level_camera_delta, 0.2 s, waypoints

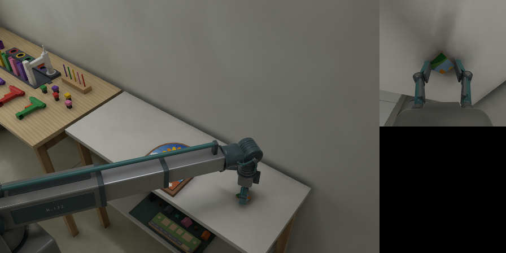R 180 1095 854, 0 100 0, 28 0 96, 53. Base. Camera 1116, -1 66 75, 100 2 0

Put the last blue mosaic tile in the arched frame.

R500497500500500500495
